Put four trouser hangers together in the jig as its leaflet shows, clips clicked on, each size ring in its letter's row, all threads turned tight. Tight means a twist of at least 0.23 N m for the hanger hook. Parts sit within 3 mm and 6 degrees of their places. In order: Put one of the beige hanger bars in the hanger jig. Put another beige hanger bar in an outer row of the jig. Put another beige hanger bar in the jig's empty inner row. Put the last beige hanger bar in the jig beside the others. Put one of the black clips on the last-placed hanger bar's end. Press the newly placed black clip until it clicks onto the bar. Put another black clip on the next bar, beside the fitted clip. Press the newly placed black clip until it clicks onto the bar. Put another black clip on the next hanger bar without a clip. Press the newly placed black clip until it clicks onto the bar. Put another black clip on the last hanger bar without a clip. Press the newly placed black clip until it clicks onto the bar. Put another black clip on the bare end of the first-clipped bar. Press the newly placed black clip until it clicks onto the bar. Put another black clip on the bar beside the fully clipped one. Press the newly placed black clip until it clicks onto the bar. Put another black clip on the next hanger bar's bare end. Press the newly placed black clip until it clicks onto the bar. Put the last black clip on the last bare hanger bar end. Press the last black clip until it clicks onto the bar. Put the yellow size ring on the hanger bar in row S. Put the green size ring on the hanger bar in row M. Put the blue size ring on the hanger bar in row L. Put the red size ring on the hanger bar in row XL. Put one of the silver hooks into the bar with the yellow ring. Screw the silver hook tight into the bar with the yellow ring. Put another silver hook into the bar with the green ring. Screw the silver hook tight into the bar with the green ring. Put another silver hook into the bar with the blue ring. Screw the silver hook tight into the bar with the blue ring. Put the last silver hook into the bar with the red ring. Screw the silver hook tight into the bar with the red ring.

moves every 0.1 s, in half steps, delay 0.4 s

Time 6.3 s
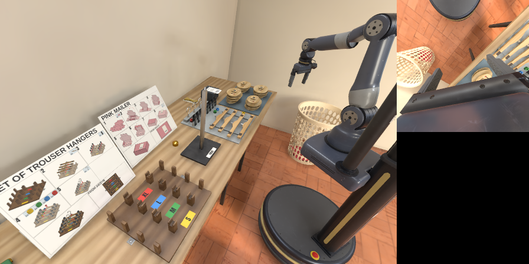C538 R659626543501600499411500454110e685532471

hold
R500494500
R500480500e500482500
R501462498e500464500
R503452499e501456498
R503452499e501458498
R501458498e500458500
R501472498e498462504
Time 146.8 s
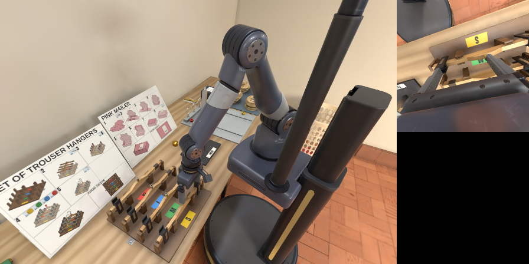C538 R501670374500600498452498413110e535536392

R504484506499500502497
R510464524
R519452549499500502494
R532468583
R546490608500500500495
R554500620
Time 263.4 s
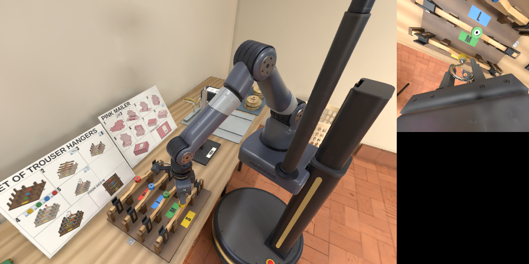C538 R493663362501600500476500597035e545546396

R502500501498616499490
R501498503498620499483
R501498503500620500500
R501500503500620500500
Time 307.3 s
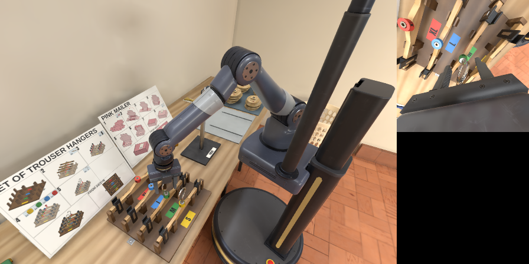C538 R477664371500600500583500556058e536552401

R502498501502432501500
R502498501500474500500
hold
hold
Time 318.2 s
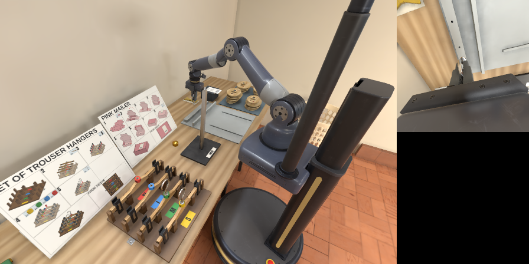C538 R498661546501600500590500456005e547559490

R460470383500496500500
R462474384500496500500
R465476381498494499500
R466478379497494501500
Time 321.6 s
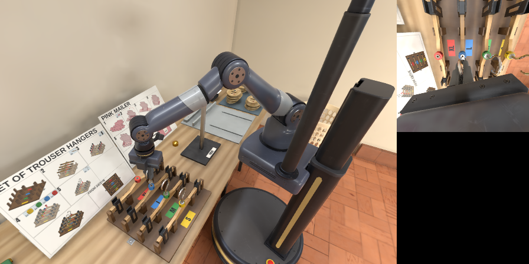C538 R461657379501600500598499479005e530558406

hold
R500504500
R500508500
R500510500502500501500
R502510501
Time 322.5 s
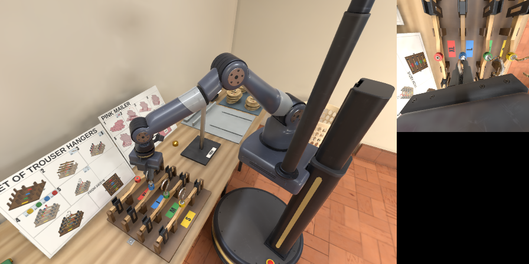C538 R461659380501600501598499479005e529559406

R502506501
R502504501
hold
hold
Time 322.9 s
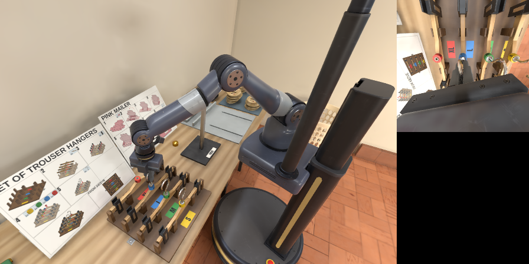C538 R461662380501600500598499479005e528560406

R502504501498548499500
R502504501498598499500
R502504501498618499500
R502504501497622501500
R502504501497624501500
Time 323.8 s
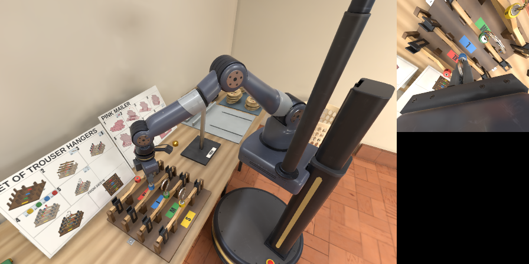C538 R461662380501600500533500406005e528560406

R502504501497624501500
R502504501497624501500
R502504501497622501500
R502504501497620503500
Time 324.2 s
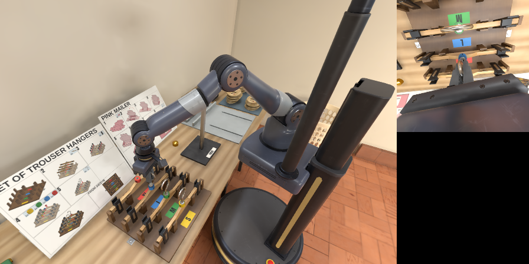C538 R461662380500600500448500415005e528560406

R502504501497620503500
R500504500497624501500
R500504500497614501531
R500504500499570502500
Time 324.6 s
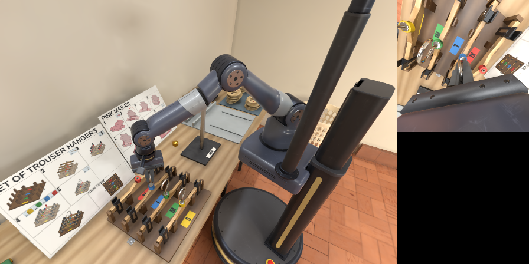C538 R461662380500600500401500488005e529559406

R502502501499526502500
hold
hold
hold
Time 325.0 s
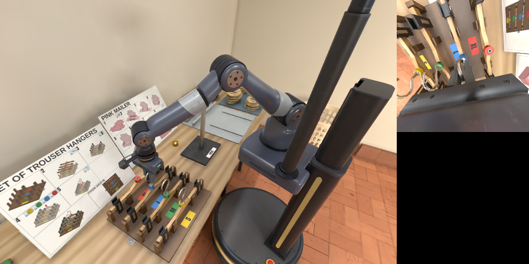C538 R461663380500600501419499559019e528560406

R502498501500500500508
hold
R502498501498492499517
R502498501499450497500
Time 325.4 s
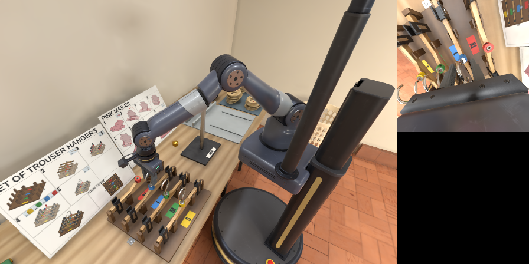C538 R461663380499600500420499561036e528560406

R502498501500406500500
R502500501500384500500
R502500501502380501500
R502500501502380501500
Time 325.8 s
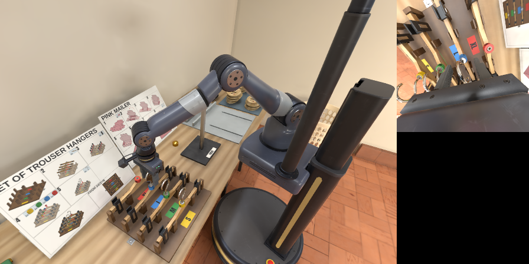C538 R461662380500600500412500548059e528560406

R502498501500380500500
R502498501500382500500
R502498501500382500500
R502498501500380500500
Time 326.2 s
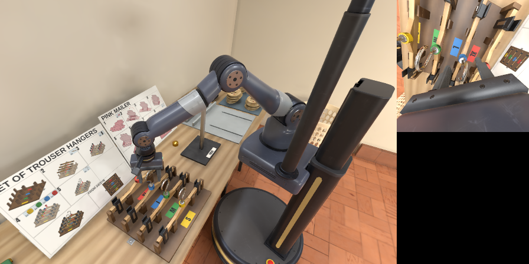C538 R461663380500600500404500473059e528560406

R502498501501378503500
R502500501501380503500
R502498501500382500500
R502498501500378500500
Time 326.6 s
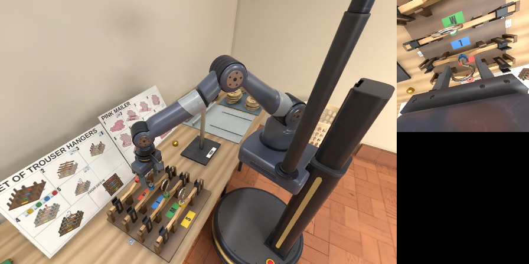C538 R461662380501600500471500404059e528560406

R502498501502380501500
R502498501502382501500
R502498501502380501500
R502500501502378501500
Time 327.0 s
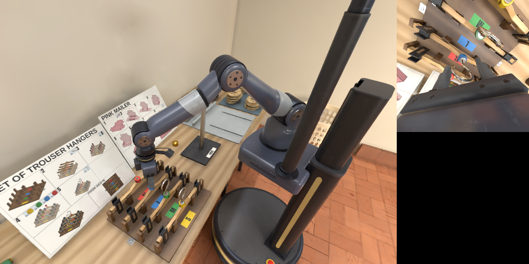C538 R461663380500600500557500418059e528560406

R502500501500380500500
R502498501500378500500
R502498501499378502500
R502498501501378503500
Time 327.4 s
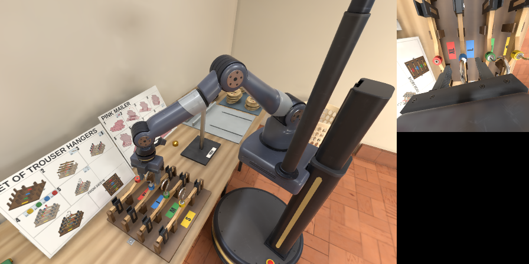C538 R461663380500600501600500493059e528560406

R501498503502382501500
R502498501502380501500
R502500501500388500478
R502498501500430500500
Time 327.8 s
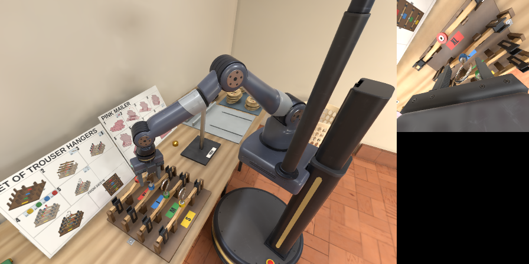C538 R461663380500600500567500574059e528560406

hold
R502498501
hold
hold
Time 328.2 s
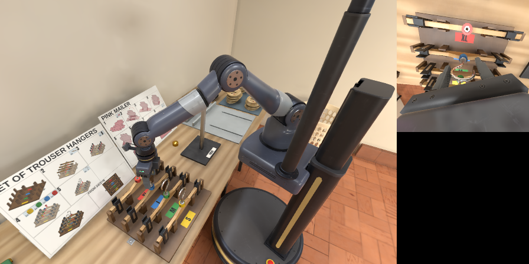C538 R461663380500600500502500600054e528560406

R502498501500508500462
R502498501500550500500
R500500500499594502500
R502500501499616502500
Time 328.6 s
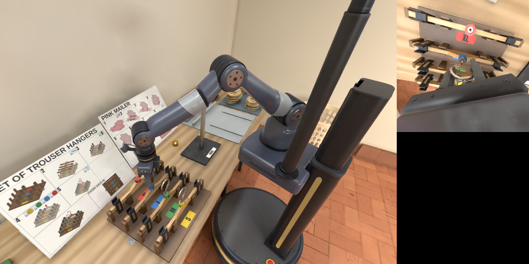C538 R461663380500600500498500600038e528560406

R504500502498622499500
R502498501498620499500
R500500500498620499500
R502500501498622499500
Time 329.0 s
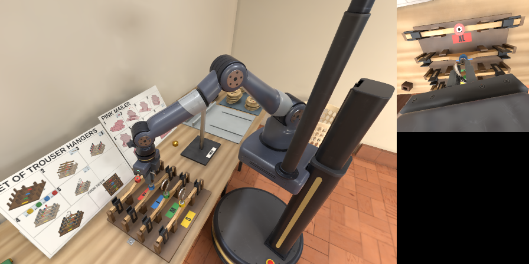C538 R461663380499600500553500585006e528560406

R502500501498620499500
R502498501497622501500
R502498501497620501500
R500500500499620502500
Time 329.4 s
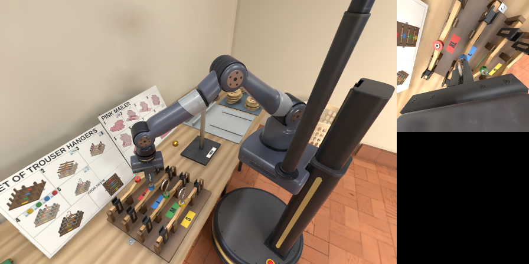C538 R461663380500600501597500523005e528560406

R500500500500620500500
R500500500497622501500
R500498500497620501500
R499498502499622502500
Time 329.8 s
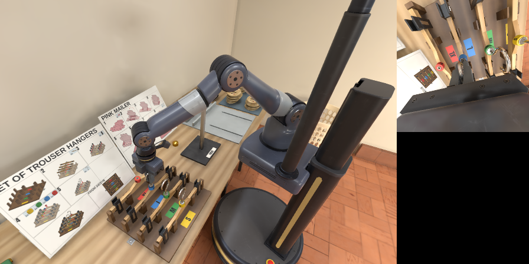C538 R461663380500600501571500430005e528560406

R501500503499618502500
R501500503499618502500
R501500503500622500500
R501500503500622500500
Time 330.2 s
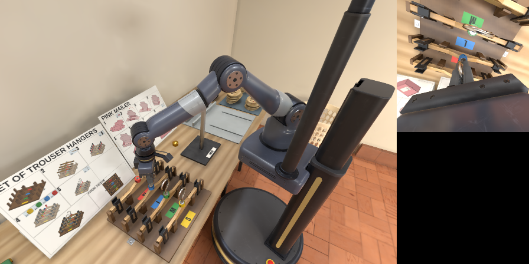C538 R461663379501600500488501401005e528560406

R501500503500622500500
R501498503499620502500
R501498503499620502500
R501498503500622500500
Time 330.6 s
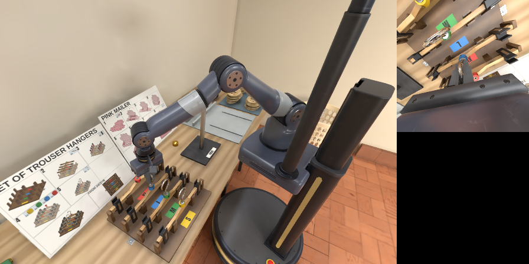C538 R461663379501600500415501447005e528560406

R502500501500610500500
R502500501500570500500
R502500501500526500500
hold
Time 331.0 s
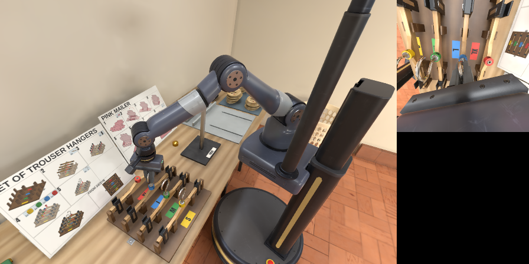C538 R461663380500600500406501533005e528560406

hold
R502498501500500500530
hold
R502498501
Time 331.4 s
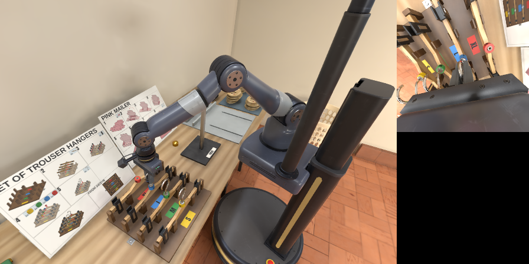C538 R461663380500600500421500561005e528560406

hold
hold
hold
R502498501500492500523
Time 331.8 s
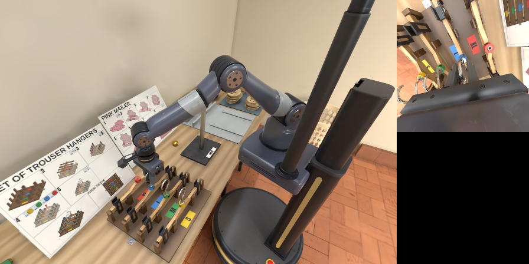C538 R461663380501600500421501561029e528560406

R502498501500450500500
R502498501499406502500
R502500501499382502500
R502498501502380501500
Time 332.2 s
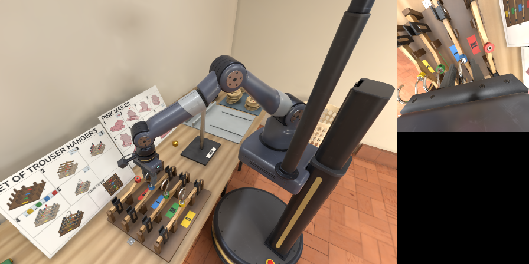C538 R461663380501600500419501559036e528560406

R502498501502382501500
R502498501500380500500
R501500503500380500500
R502500501502378501500
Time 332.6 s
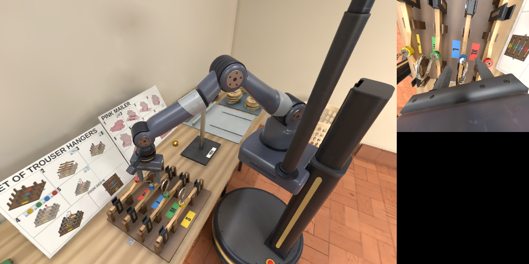C538 R461663380500600500401500485058e528560406

R502498501501382503500
R502498501500382500500
R502498501500378500500
R502498501502380501500
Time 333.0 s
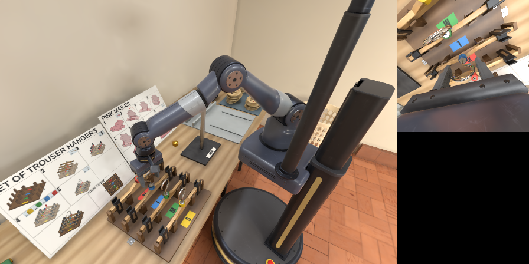C538 R461663380501600501451501413058e528560406

R502498501502380501500
R502498501500380500500
R502500501500382500500
R502498501502380501500
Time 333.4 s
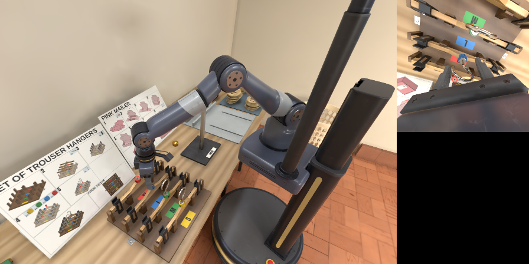C538 R461663380500600500537500407058e528560406

R502498501502380501500
R502498501499378502500
R502498501499382502500
R502498501502382501500
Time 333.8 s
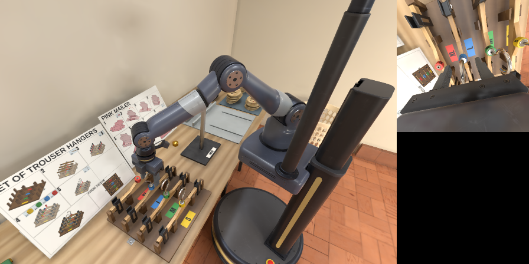C538 R461663380500600501596500471058e528560406

R502498501502380501500
R502500501502378501500
R502500501500380500500
R502498501500388500478
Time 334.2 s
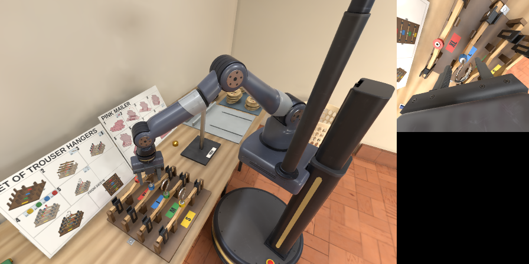C538 R461663380500600500583500556058e528560406

R501498503499430502500
R502498501499474502500
hold
R502498501500508500463
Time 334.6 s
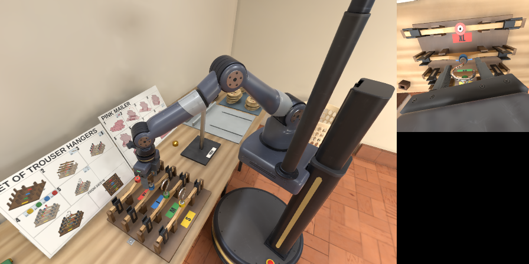C538 R461663379500600500518500598058e528560406

R502498501500550500500
R502498501500596500500
R502500501500618500500
R502500501498620499500
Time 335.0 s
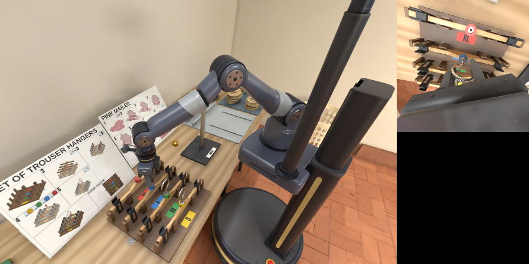C538 R461663380500600499499501600028e528560406

R502500501498620499500
R502500501498620499500
R502500501498622499500
R502500501497620501500
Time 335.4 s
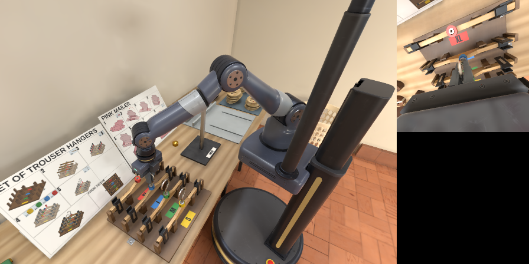C538 R461663380500600500571500571006e528560406

R502500501497622501500
R500500500497620501500
R500500500497622501500
R500500500497618501500
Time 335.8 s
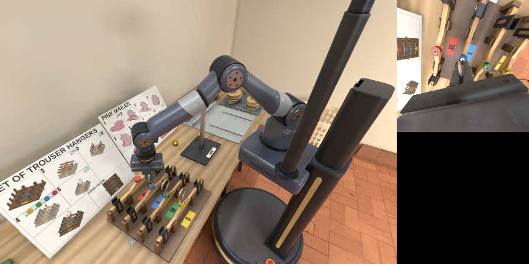C538 R461663380500600501599500489005e528560405

R500500500499618502500
R500500500499620502500
R499500502499620502500
R499500502497620501500
